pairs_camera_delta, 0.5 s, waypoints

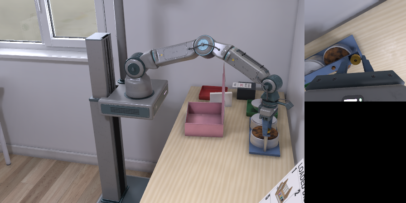R 525 127 1591, 4 91 42, -59 37 -72, 40. Base. Camera 958, -5 -90 -43

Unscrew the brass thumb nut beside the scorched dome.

position x=-1 y=+0 z=-1 rotation rx=-0.4 ry=-7.2 rz=-3.5 grip=-22 | base forward=+0 left=+0 turn_left=+0.0
